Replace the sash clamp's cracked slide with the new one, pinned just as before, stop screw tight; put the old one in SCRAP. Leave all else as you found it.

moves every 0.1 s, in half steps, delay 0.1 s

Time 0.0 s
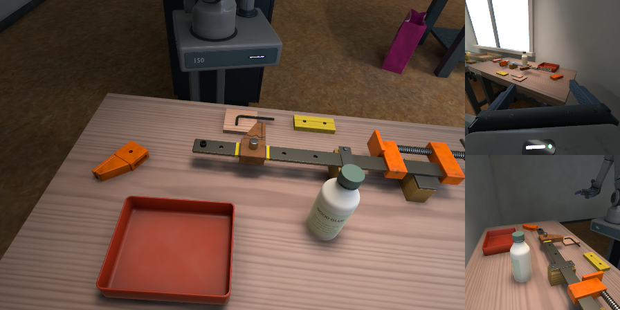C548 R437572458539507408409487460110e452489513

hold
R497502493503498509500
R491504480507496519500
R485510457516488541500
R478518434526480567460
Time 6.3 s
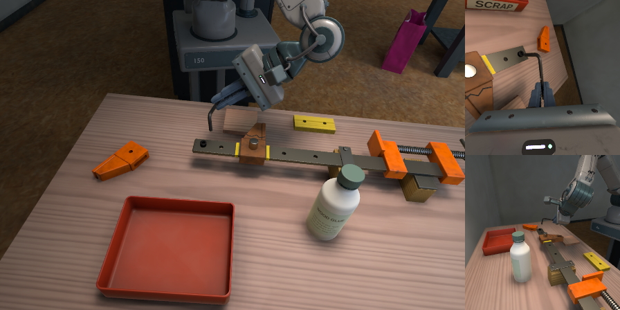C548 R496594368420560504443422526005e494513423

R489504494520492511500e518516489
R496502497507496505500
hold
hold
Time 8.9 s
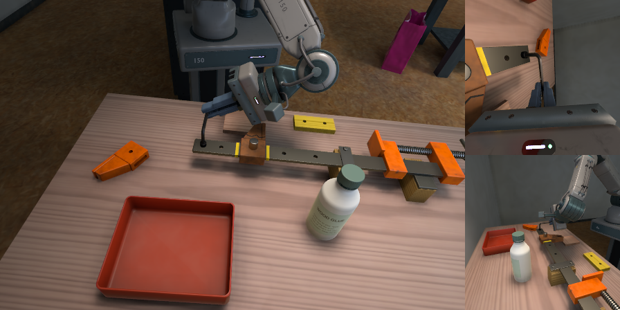C548 R492598367413550507451413504005e496518418

R486500500500472500500
R482500497500468500500
R478500497500464500500
R477500494500462500500
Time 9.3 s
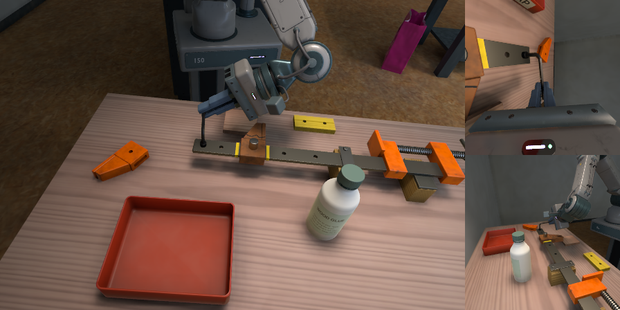C548 R489598366414550489451413494005e493511424

R477500494500460500500
R477500492500458500500e473468532
R479500491500460502500e471472530
R481500491500466502500
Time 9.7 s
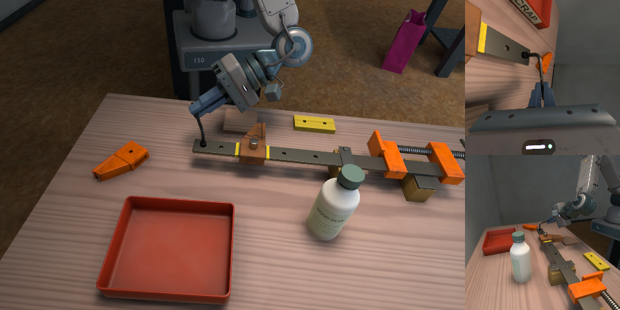C548 R485598365421550465454413481005e488505430

R489500494500480502500
R494500499502492500500
hold
hold
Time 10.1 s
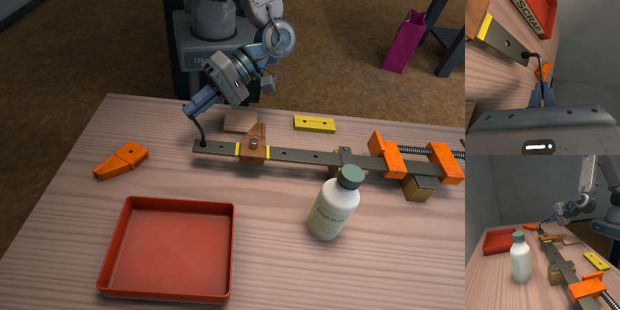C548 R483598363426549454457413475005e486502433

R504500503500506500500
R508500503500512500500
R506496503
R504490501498504498500
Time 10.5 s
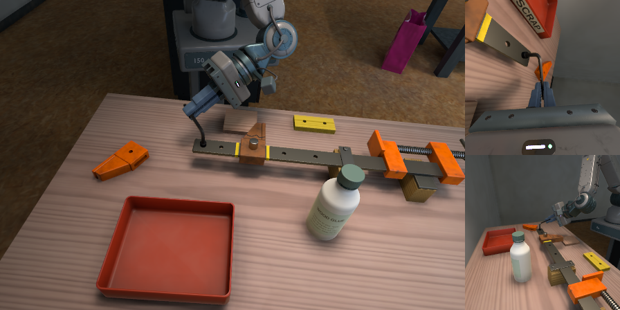C548 R484598364424549458456413477005e487504431

R504482503498502489500
R510478504496506475500
R522482514496518451500
R539490522494532426500
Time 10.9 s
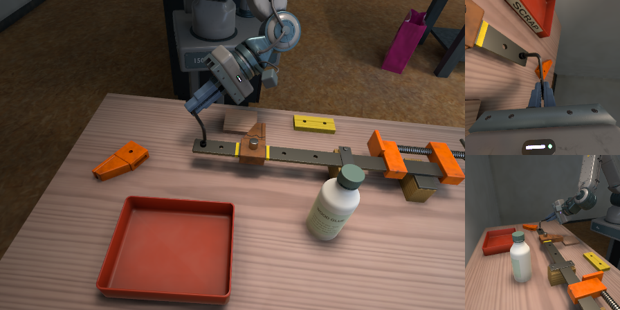C548 R485594365429558460445419481005e485498438

R556502529492548412500e454470549
R569512535492562410500e454482537
R577520539491574416500
R580526541489586427500
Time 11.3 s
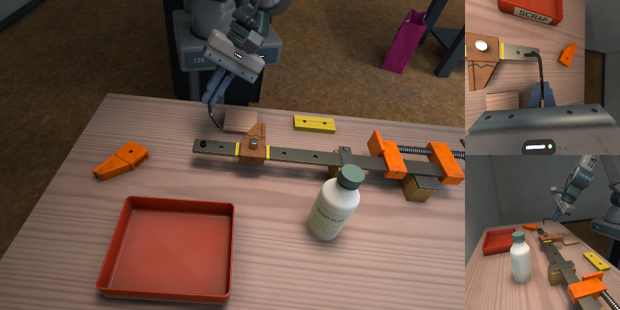C548 R495595370458587474409458507005e478494445

R582532542485596443500
R579538539479600456500
R568538533473592465500
R556534527468582473500
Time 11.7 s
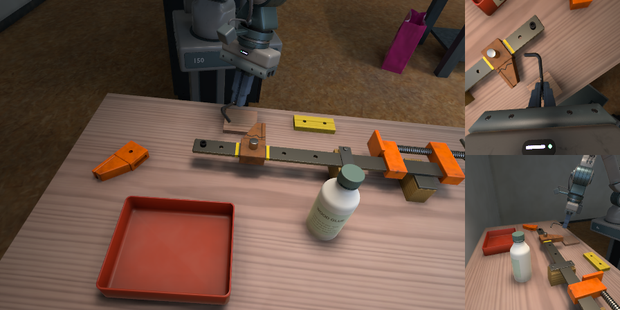C548 R513602379486597479432506573005e482491449

R545532521470572475500
R538528514472558475500
R529526509474548476500
R523524508473544477500
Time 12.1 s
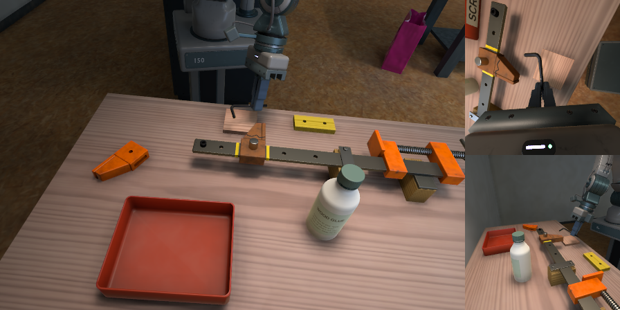C548 R522608383490594466471530591005e492489452

R519524505475538478500
R515520505479532480500
R508514503488520486500
R504506501495510493500
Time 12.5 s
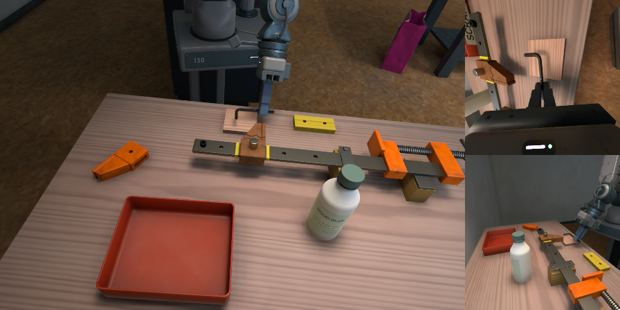C548 R526613384493587452504549587005e502489453

hold
hold
hold
R498506500498500500500
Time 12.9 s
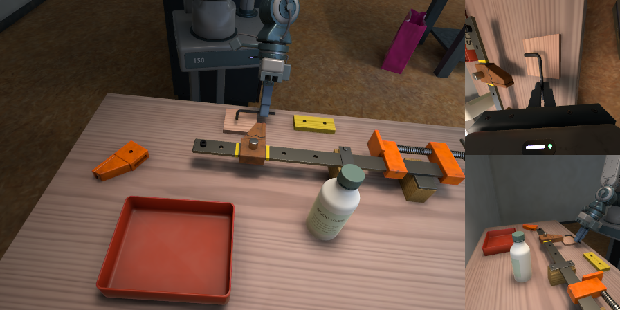C548 R526614384493587451507549587005e502489453

R500512498
R500518498
R500518498
R500512500
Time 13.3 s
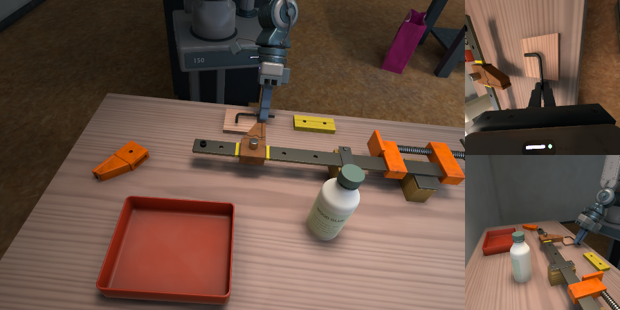C548 R526617384494587450507550586005e503490451

R500506500500500500510
R500502500500500500509
hold
hold
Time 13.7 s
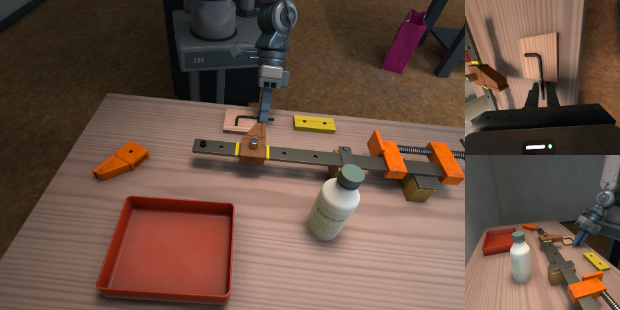C548 R526618384494587450507550586014e503491449

R500498502
R501494504
R501488506500502498500
R498476510501514492500
R494466509501528484500
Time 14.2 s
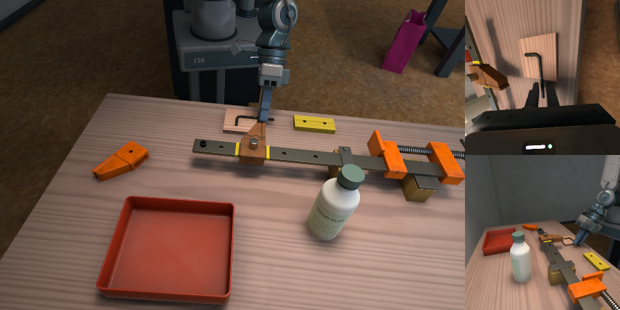C548 R527617385494587450507550586014e503490451

R488460500502552472500
R480462489504574460507
R473468477508590453500
R470472473508598451500
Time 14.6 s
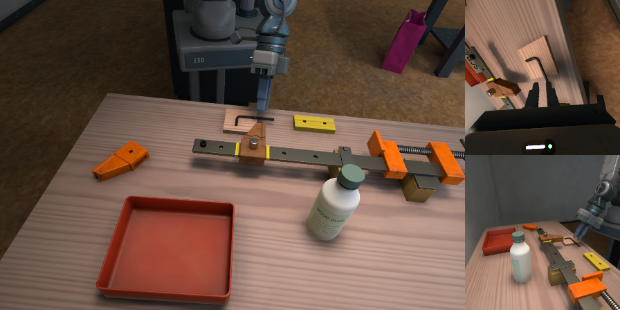C548 R523608384494589455554541574021e498487458

R467476466508602453500
R467480466507602457500
R465482466509602459500
R465484464508602461500
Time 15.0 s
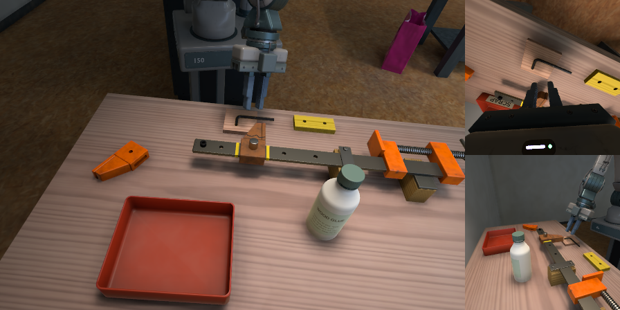C548 R518604378495593463595516525021e495487456

R465484464508604463500
R467486464508606465500e488512476
R465486464509606469500
R464488462509606471500
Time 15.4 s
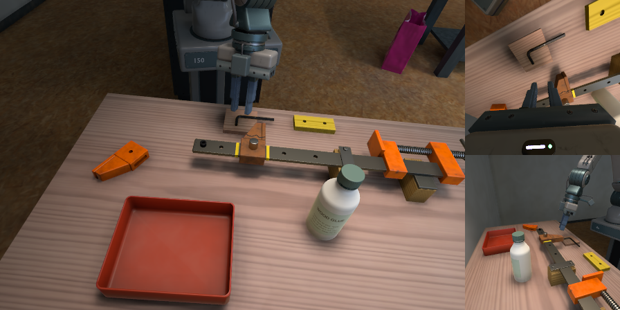C548 R510600370496597474582488444021e492490451

R466490462510606473500
R466492462510608475500
R466494462509608479500
R466494462511608482500
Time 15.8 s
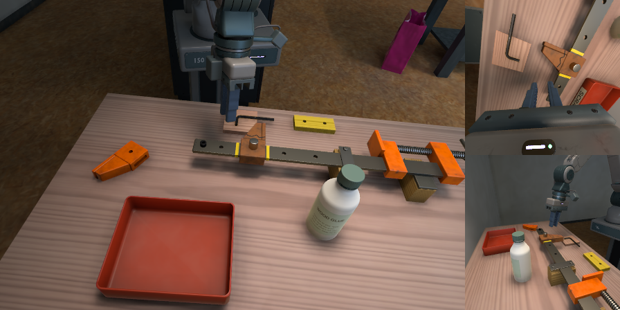C548 R502598362498599484516484402021e493494444

R466498462511608483500
R466502462512608488500e505532456
R471508467511604492500
R474514472511594494500
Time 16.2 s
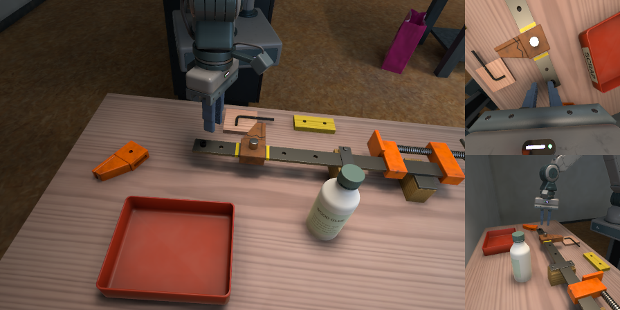C548 R496598354500600494441495419021e495500435

R481516481507570495500
R490512488505544497500
R497506495502520498500
R498502500500506500500
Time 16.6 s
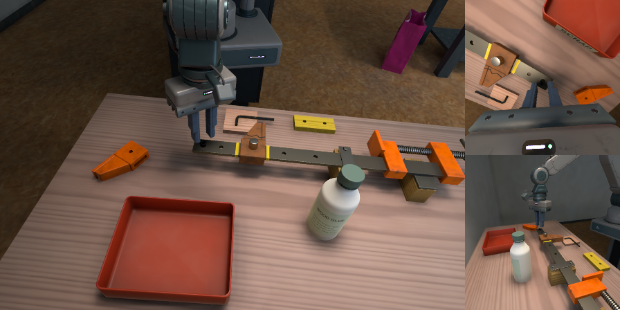C548 R492600351501600499413500451021e496504431

hold
R500498500
hold
hold
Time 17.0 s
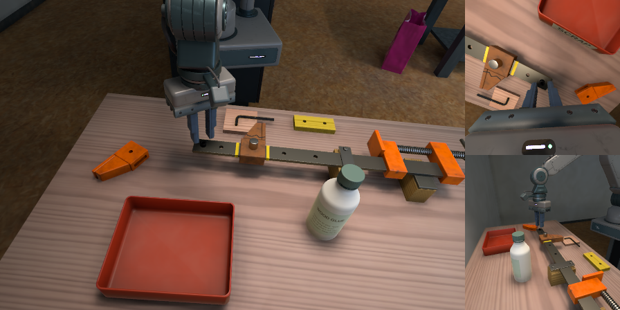C548 R492601350501600499411500454021e496504431

R500508502502500500500
R500514502
R500520502502500500500
R502518502
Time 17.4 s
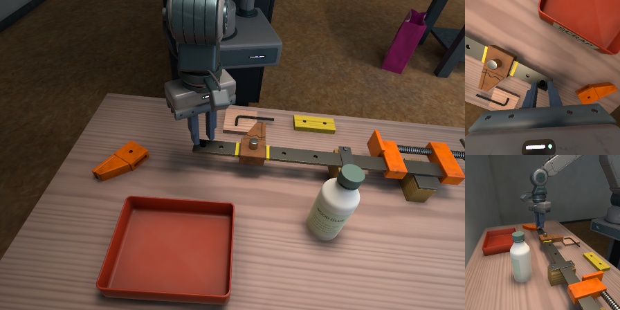C548 R492603351501600500411500454021e496505429

R502516500
R500510500
R500506500
R500502500500500500488
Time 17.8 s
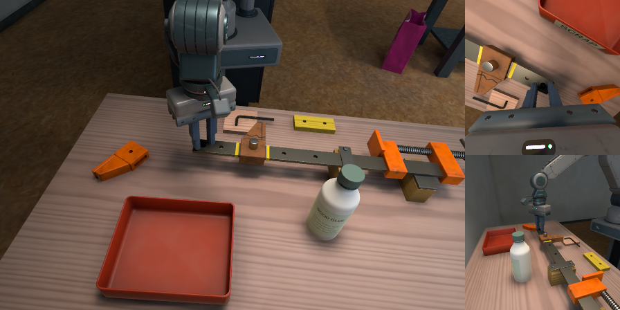C548 R492606351501600500411500454021e497506429

hold
hold
hold
R500500500500492500497
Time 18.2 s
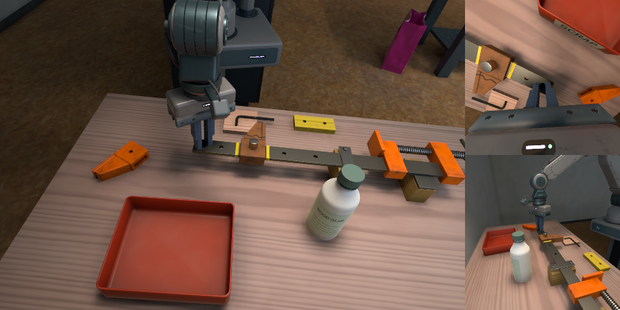C548 R492606351500600500411500454011e497506429

R500500500500450500497
R500500500500406500497
R500500500500382500497
R500500500500376500497e457500501
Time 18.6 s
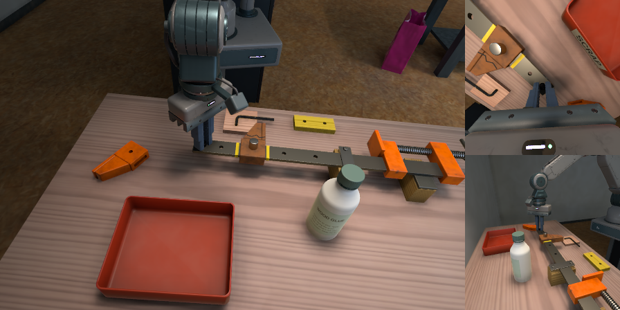C548 R492606351500600500440500420011e494506428

R500500502500374500505
R500500502500376500500
R500500502500376500500
R500500502500376500500
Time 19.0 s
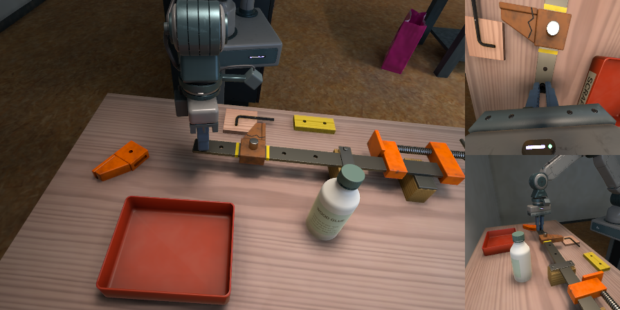C548 R492606351500600500536500407011e485507428

R500500502500376500500
R500500502500376500500e458508499
R500500502500376500500
R500500502500376500500
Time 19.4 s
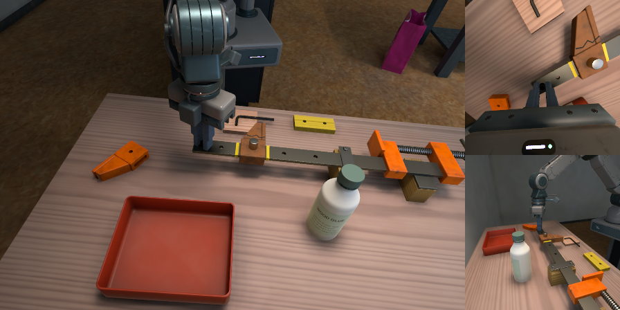C548 R492606350500600500595500470011e477508428

R498500502500376500500
R498500502500376500500
R498500502500376500500
R498500502500376500500e460518498
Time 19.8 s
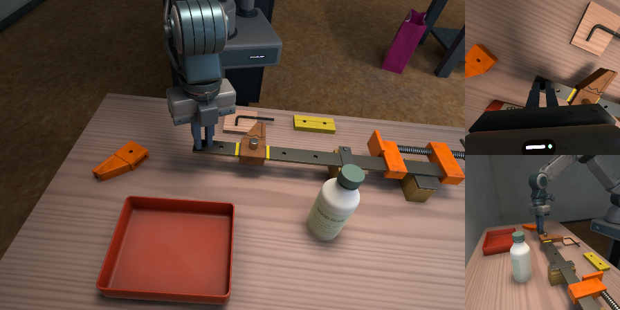C548 R492606350500600500589500546011e472510428

R498500502500376502500
R498500502500376502500
R498500500500376500500e462522496
R498498502500376500500
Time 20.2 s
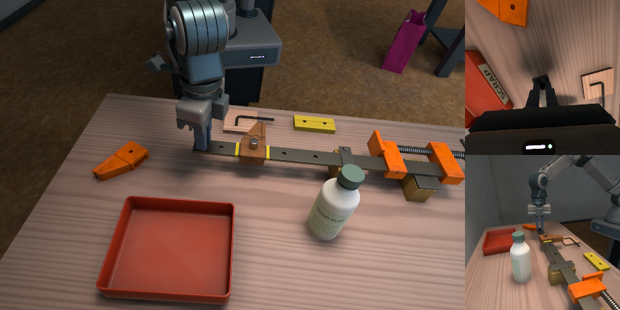C548 R492605350500600500520500598011e464513427

R498498502498376500500
R498498502498384502500e466524497
R498498500498426502500
R498498500500470500510
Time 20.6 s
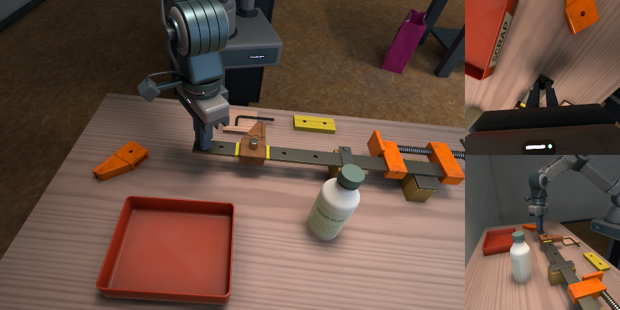C548 R492605351500600500438500578011e456519426

R498498500500494500508
hold
R500502500500502500500
R502502500500510500500
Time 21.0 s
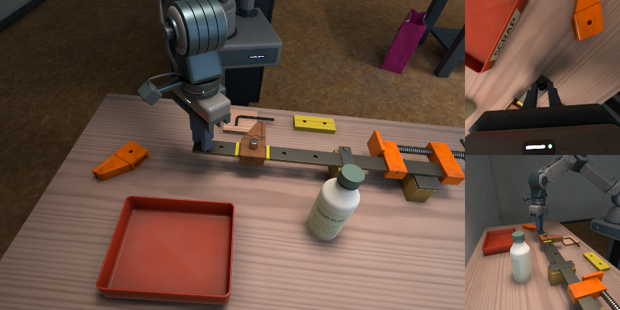C548 R492605351500600500436500577019e455519426

R500500500500550500500
R500500500500594500500
R500500500500620500500
R502500500500624498500
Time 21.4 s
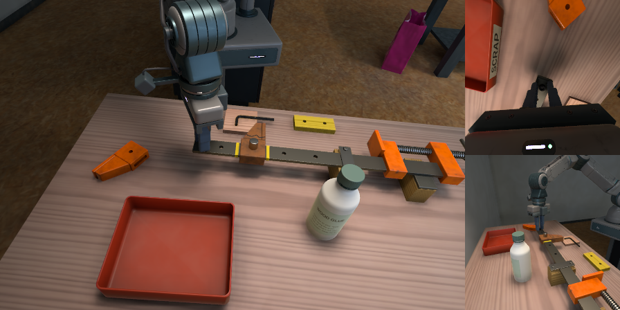C548 R492605350500600500487500599019e460516427

R502498500500624498500e532480505
R500500500502624500500
R500500500502624500500
R500500500500624498500
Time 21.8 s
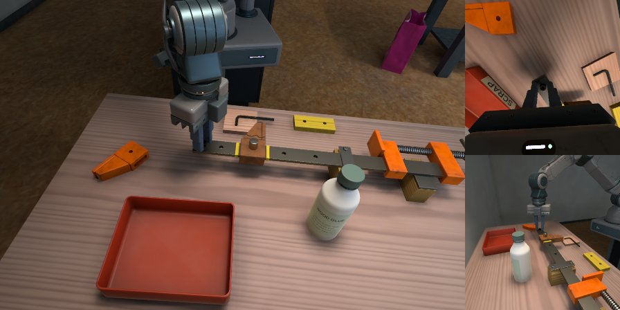C548 R492606350500600500560500580019e466513427

R500498502500624500500
R500500502500624500500e532488501
R502500500500624500500
R500500500500624498500
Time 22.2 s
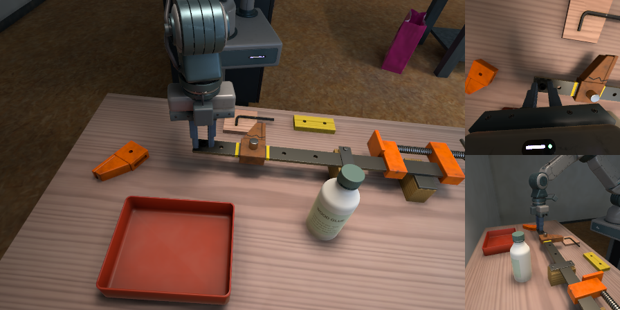C548 R492606351500600500600500492019e475508428

R500500500500624498500
R500500500502624498500
R500500502502624500500
R500500500502624500500e532494501
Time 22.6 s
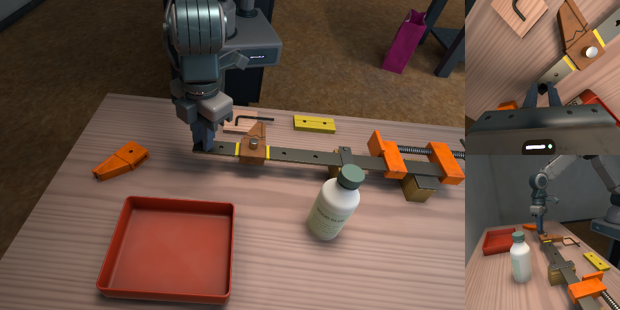C548 R492606351500600500556500417019e483507428

R502500500500624500500
R500500500500626500500
R502500500500624500500
R502500500500624500500
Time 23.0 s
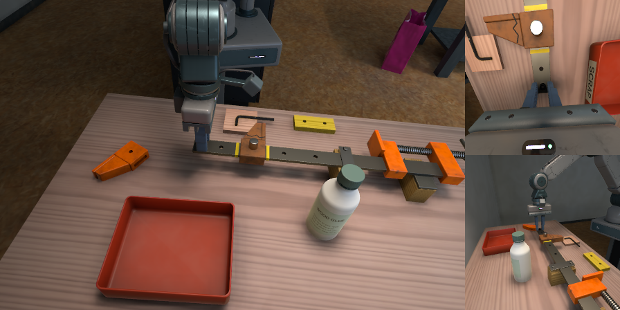C548 R492606351500600500480501402019e488506428

R500500500500624500500e528500500
R500500500500616500500
R500500500500574500500
R500500500500530500500
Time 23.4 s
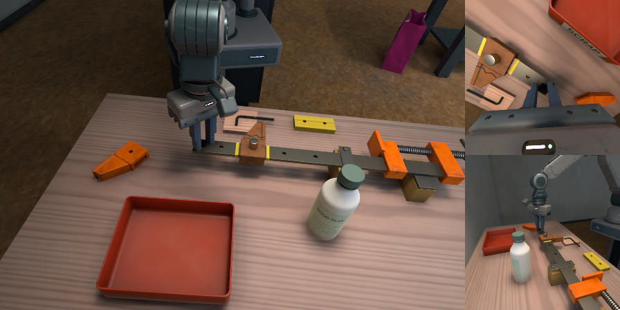C548 R493606351500600500413500452019e496506429

hold
hold
R500500500500498500489
hold
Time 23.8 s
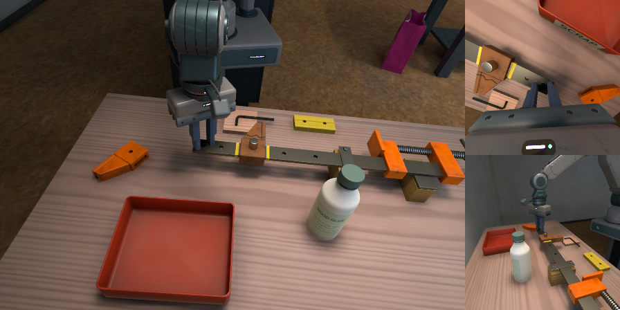C548 R492606351500600500411500454012e496506429

hold
hold
R502500502500492500496
R500500502500450500500
R500500502500406500500
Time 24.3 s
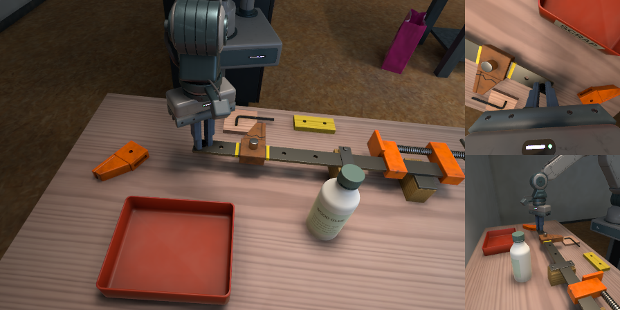C548 R492606351500600500412500452012e496506429

R500500502500380500500
R500500502500374500500
R500500502500374500500
R500500502500374500500e460504500
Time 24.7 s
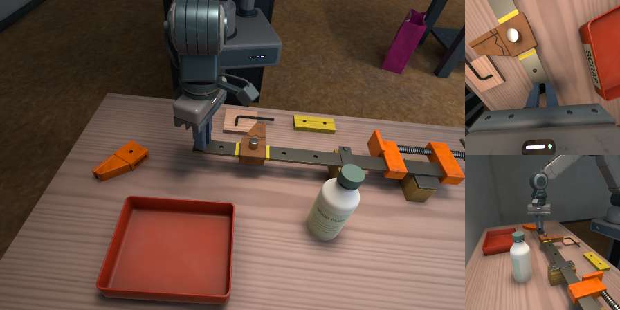C548 R492606351500600500480500402012e489506429

R500500502500374500500
R500500502500374500500
R500500502500374500500
R500500500498374500500
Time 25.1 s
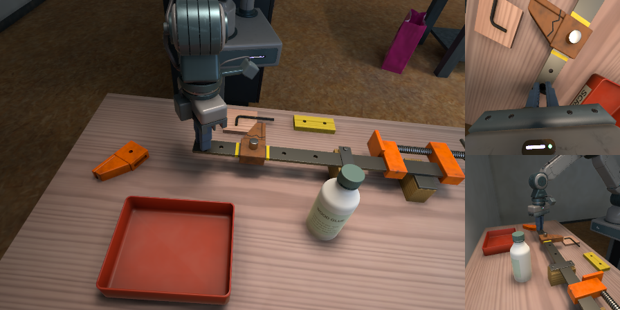C548 R492605351500600500564500423012e481507428

R500500500498374500500e458508499
R500500500500374500500
R500500500500376500500
R500500500498376500500
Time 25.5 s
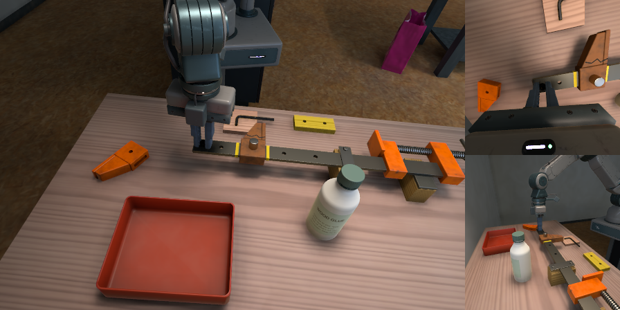C548 R492605351501600500600499492012e475509428

R500500500498376500500e460516500
R500498500500376502500
R498498500500376502500
R498498500498376500500
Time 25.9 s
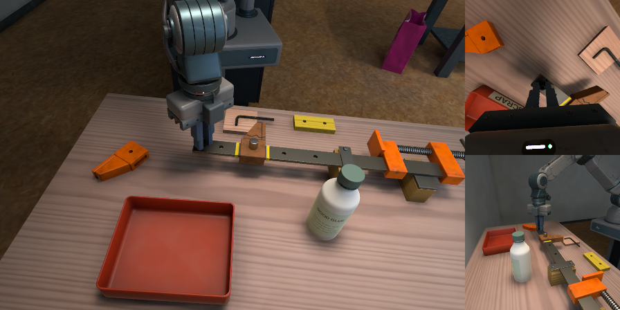C548 R492605351500600500569499573012e467512428

R500498500498376500500e460520498
R500498502498376502500
R500498502498376502500
R500498502500384500500
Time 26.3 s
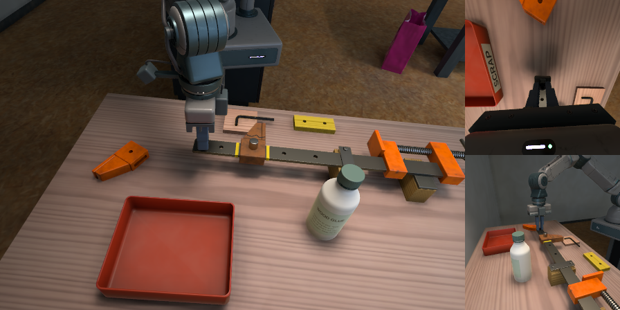C548 R492605351500600500476500597012e459517427

R500498502500424500500
R498498502500470500510
R498498500500496500508
hold
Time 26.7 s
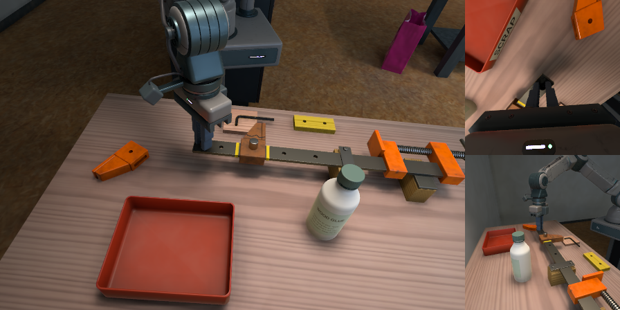C548 R492605351500600500436500577022e456519426

hold
R502502500500508500500
R502502502500550500500e508494501
R502500500500596500500
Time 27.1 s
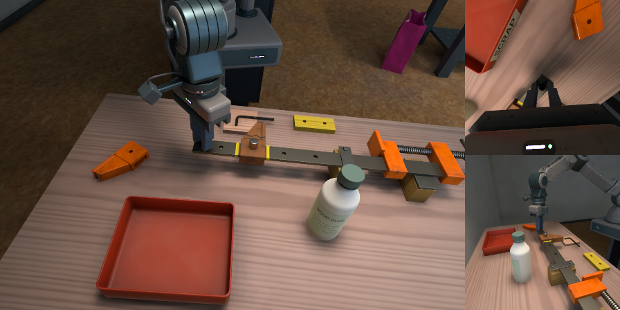C548 R492605350500600500438500578020e456519426

R500500500500618498500
R500498500500622498500
R500500502502624498500
R500500500502626500500e534482501
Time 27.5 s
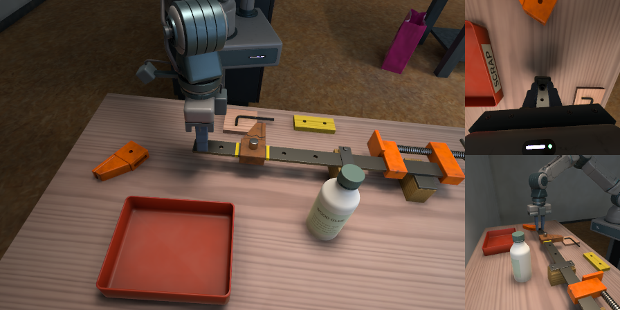C548 R492605351501600500520500598020e464513427

R500500498500626500500
R500500500500624500500
R502498500500624500500
R502500500502624498500
